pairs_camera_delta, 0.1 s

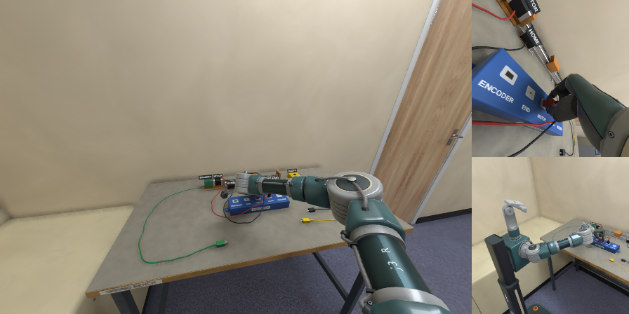R 101 188 762, 46 72 51, -7 -55 83, 0, tips 10 39 123, 16 61 126, 7 45 63, -10 43 56, -22 42 51. Base. Head -17 23. Camera 528, 0 -92 -39

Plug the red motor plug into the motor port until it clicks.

position x=+0 y=+2 z=+1 rotation rx=-0.9 ry=+0.0 rz=-0.1 thumb thumb_x=+8 thumb_y=+30 thumb_z=-14 index index_x=+7 index_y=-34 index_z=-18 middle middle_x=+0 middle_y=+0 middle_z=+0 ring ring_x=-1 ring_y=-1 ring_z=+0 little little_x=+1 little_y=+0 little_z=+0 | base forward=+0 left=+0 turn_left=+0.0 | head pan=+0.0 tilt=-0.1
